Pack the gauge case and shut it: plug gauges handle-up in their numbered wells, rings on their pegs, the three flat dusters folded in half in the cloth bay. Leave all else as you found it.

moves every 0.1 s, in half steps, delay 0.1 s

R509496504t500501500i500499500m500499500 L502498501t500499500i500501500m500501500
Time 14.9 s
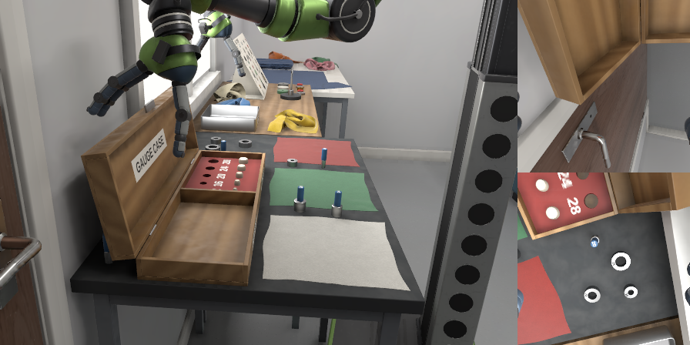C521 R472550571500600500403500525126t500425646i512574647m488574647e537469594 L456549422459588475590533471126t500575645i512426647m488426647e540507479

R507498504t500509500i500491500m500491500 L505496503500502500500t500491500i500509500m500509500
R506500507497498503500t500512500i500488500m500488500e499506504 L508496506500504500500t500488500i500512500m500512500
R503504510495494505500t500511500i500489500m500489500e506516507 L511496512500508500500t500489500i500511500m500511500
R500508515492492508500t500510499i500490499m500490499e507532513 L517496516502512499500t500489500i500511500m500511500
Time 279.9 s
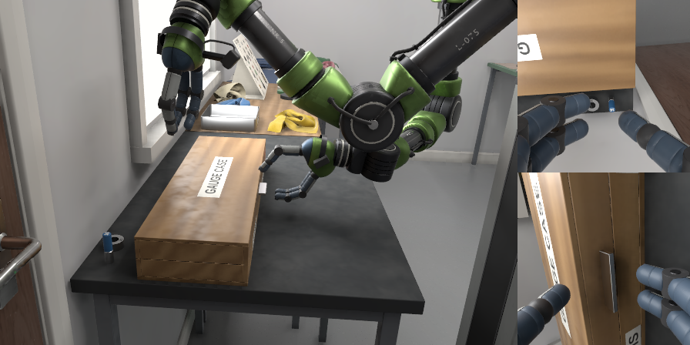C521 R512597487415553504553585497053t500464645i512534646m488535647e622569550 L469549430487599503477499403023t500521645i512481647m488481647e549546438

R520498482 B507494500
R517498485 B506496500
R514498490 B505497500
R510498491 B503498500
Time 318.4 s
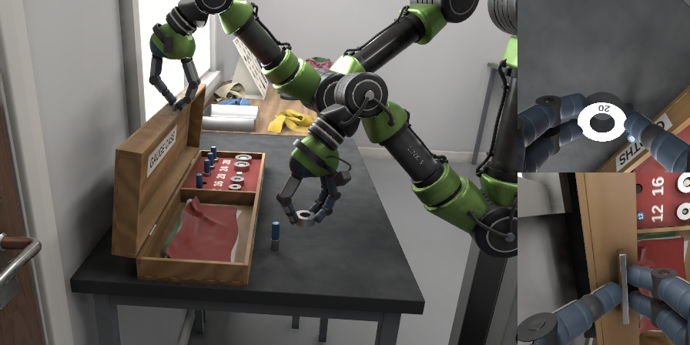C521 R455553489490600501599510495003t500506641i512526646m488525646e541552514 L525593439494599512411500454029t500524645i512478646m488477647e611592435

R497500503i500499500
R494500502499500498500m500498500
R492500502
R490500503499500498500t500501499i500498499
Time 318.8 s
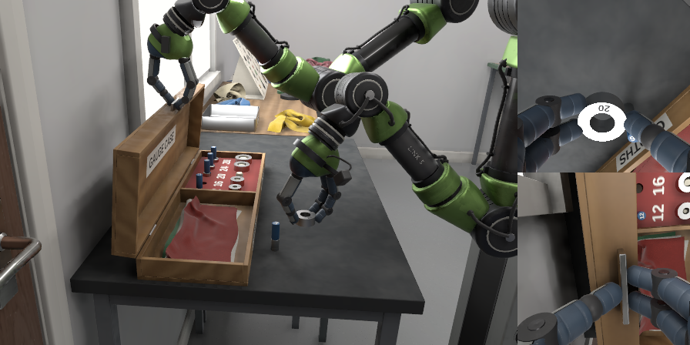C521 R454553489491600501599509495003t500505641i512526646m488525646e541551515 L525593439494599512411500454029t500524645i512478646m488477647e611592435

R488500503499500496500m500498499
R488502503t500502499
R486502504499500496500
R488502501
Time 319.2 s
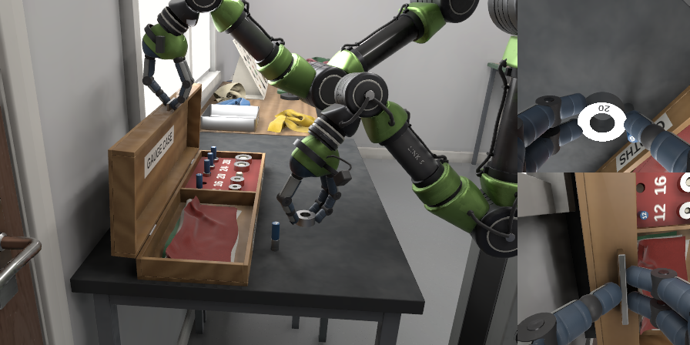C521 R452554489494600500600506495003t500505641i512525645m488525646e539549515 L525593439494599512411500454029t500524645i512478646m488477647e611592435

R488502501499500496500m500498500
R488502501
R486502504501500496500t500503499
R486502504i500498500
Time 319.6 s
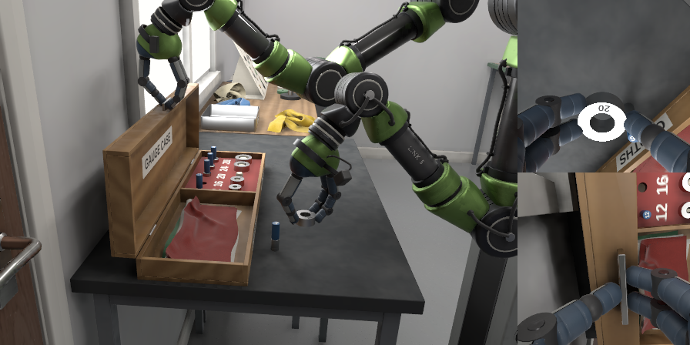C521 R450554489496600500600504495003t500505641i512525645m488525646e537546515 L525593439494599512411500454029t500524645i512478646m488477647e611592435

R488502503
R490504503499500498500t500503498m500497500
R490504503i500498500
R492504502499500498500
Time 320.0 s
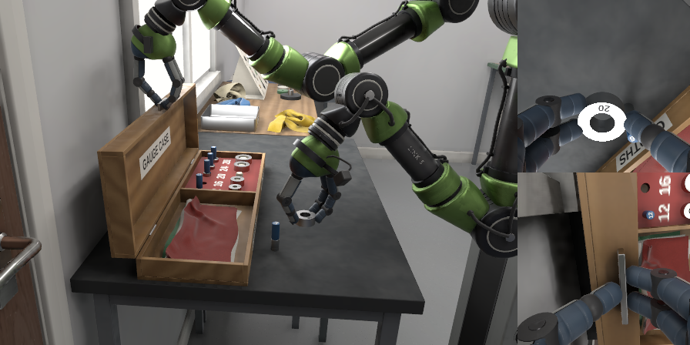C521 R447554489498600500600502495002t500505641i512525646m488525646e535543515 L525593439494599512411500454029t500524645i512478646m488477647e611592435

R492504502499502498500
R494504502
R494504502499500498500t500504497
R496504501
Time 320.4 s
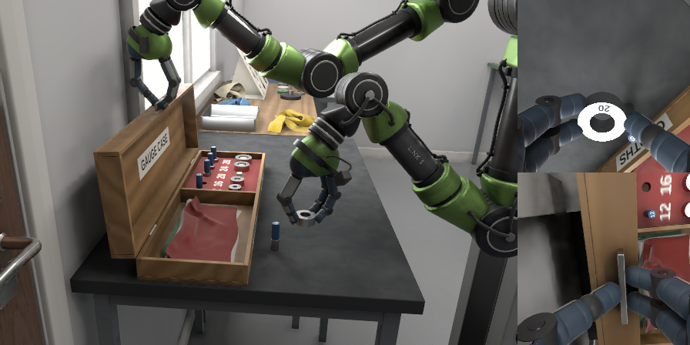C521 R446554489499600500600501494002t500505641i512525646m488525646e534541515 L525593439494599512411500454029t500524645i512478646m488477647e611592435

hold
R501504502t500505497i500499500
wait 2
Rt500489500i500509500m500507501
Rt500478502i500512501m500509501
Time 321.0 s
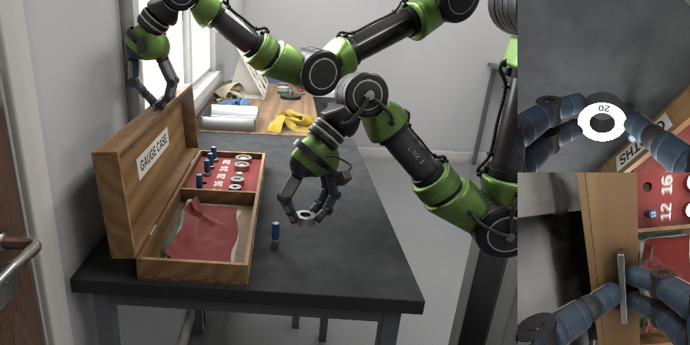C521 R445554489500600500600500495002t500505641i512525646m488525646e534540515 L525593439494599512411500454029t500524645i512478646m488477647e611592435

Rt500474502i500514501m500511501
Rt500479504i500512501m500512501
R504504501i500511501m500511501
Ri500510501m500509501
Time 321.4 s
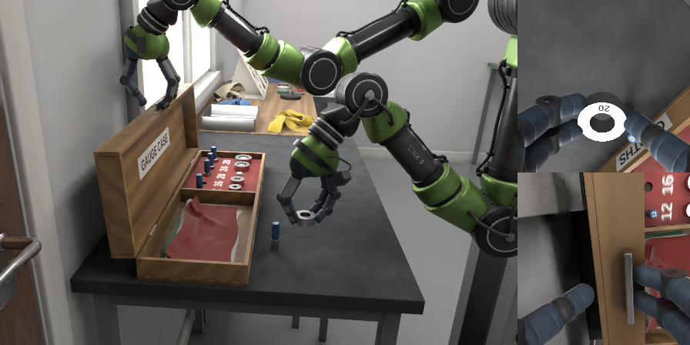C521 R445554489500600500600500495034t500481643i512533646m488531646e533540515 L525593439494599512411500454029t500524645i512478646m488477647e611592435

Rm500507501
hold
Ri500504501m500504501
Rm500503501
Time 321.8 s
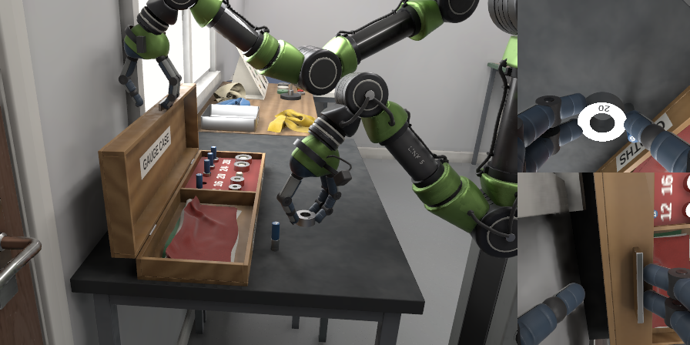C521 R445554489500600500600500495045t500476645i512539646m488537646e533540515 L525593439494599512411500454029t500524645i512478646m488477647e611592435

Ri500502501m500502501
Rm500501501
Ri500501501m500500501
Ri500500501m500500501
Rm500499501
Ri500500501
Ri500500501m500499501
hold
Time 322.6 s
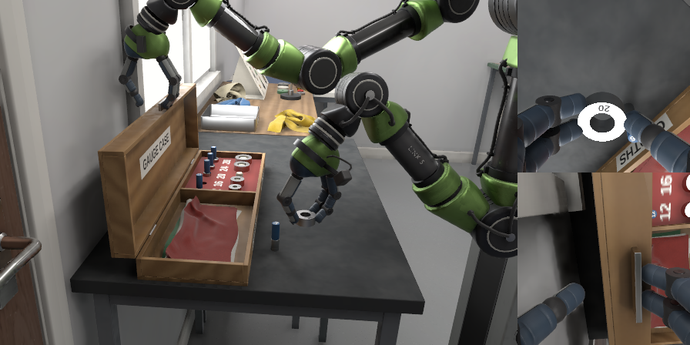C521 R445554489500600500600500495043t500476645i512537647m488536647e533539515 L525593439494599512411500454029t500524645i512478646m488477647e611592435

Ri500501500
Ri500501500
hold
Rm500501500
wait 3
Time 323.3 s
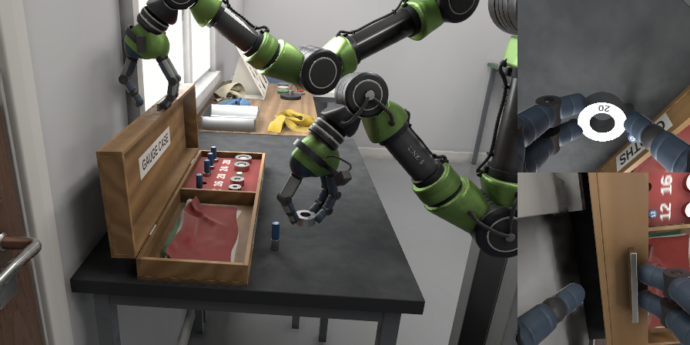C521 R445554489500600500600500495041t500476645i512535647m488533647e533539515 L525593439494599512411500454029t500524645i512478646m488477647e611592435

hold
hold
Ri500503500m500502500
Rm500503500
Ri500503501
Rm500503501
hold
Ri500503501
hold
hold
hold
Rm500503501
hold
Ri500504501
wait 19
R502506501501500502500
R502504501501500504500
R502504501500500508500
R501502502502500514500
